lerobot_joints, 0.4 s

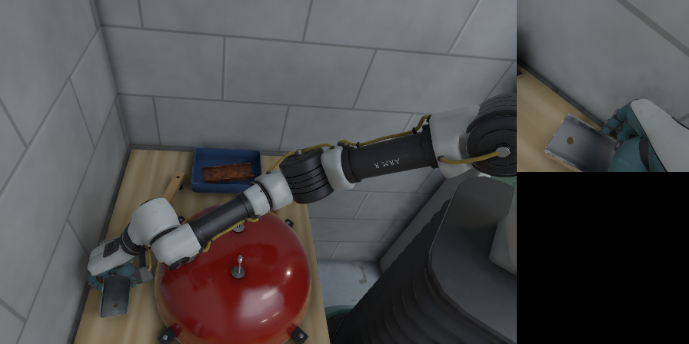R joints 9 47 62 32 -43 34, 428 -660 56, 9 6 -99, 71 -70 2, 36, tips 15 9 124, 15 77 125, 6 44 65, -10 41 58, -21 40 53. Torso joints 433. Base. Camera 533 -285 808, -58 -33 -74, -59 80 11
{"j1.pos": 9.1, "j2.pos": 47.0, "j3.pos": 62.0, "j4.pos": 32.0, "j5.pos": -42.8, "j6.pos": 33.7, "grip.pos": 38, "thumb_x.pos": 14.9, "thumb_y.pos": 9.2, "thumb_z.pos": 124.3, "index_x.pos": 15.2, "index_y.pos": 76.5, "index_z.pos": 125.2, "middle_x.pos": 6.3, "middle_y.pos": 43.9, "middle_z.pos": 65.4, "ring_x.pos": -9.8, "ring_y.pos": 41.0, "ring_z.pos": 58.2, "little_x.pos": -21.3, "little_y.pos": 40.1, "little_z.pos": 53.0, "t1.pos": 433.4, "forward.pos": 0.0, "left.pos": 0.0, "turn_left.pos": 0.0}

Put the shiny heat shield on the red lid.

{"j1.pos": -2.6, "j2.pos": 48.2, "j3.pos": 90.1, "j4.pos": 13.2, "j5.pos": -55.5, "j6.pos": 50.8, "grip.pos": 22, "thumb_x.pos": 16.6, "thumb_y.pos": 29.0, "thumb_z.pos": 122.4, "index_x.pos": 17.0, "index_y.pos": 60.2, "index_z.pos": 122.3, "middle_x.pos": 6.3, "middle_y.pos": 45.0, "middle_z.pos": 62.9, "ring_x.pos": -9.9, "ring_y.pos": 41.9, "ring_z.pos": 56.1, "little_x.pos": -21.5, "little_y.pos": 41.5, "little_z.pos": 51.3, "t1.pos": 433.5, "forward.pos": 0.0, "left.pos": 0.1, "turn_left.pos": 0.0}
